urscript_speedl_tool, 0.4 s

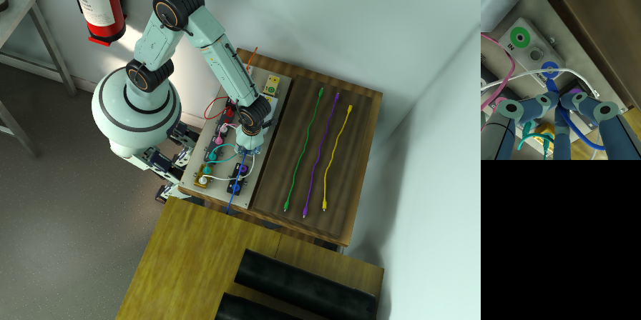R 121 1304 654, 1 100 0, 3 0 -100, 5, tips 0 -12 147, 7 5 147, -8 6 148. Base. Camera 2196, 7 90 43, 100 -8 0

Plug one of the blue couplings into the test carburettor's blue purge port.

speedl(in_tool([0.010, 0.000, 0.010, 0.00, 0.00, 0.00]), a=5)
rq_move(253)
set_thumb([0.000, 0.000, 0.000])
set_index([0.000, 0.000, 0.000])
set_middle([0.000, 0.000, 0.000])
set_base([0.000, 0.000, 0.000])
